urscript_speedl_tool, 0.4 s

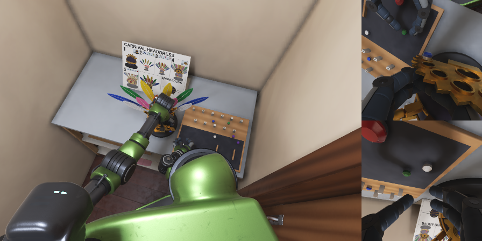R 17 1148 407, 5 68 73, -98 16 -7, 24, tips 0 -21 145, 12 20 146, -12 20 146. L -62 1077 479, 34 94 4, -94 34 -7, 0, tips 0 -3 138, 12 -2 144, -12 -1 144. Base. Camera 2022, 0 91 42, 100 0 0

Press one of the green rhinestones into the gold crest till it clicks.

speedl(in_tool([0.001, -0.059, 0.032, -0.27, 1.13, 0.30]), a=5) # right
rq_move(206) # right
set_thumb([0.000, 0.000, 0.000]) # right
set_index([0.000, 0.000, 0.000]) # right
set_middle([0.000, 0.000, 0.000]) # right
speedl(in_tool([0.000, 0.000, 0.000, 0.00, 0.00, 0.00]), a=5) # left
rq_move(255) # left
set_thumb([0.000, 0.050, 0.028]) # left
set_index([0.000, -0.044, 0.021]) # left
set_middle([0.000, -0.042, 0.024]) # left
set_base([0.000, 0.000, 0.000])
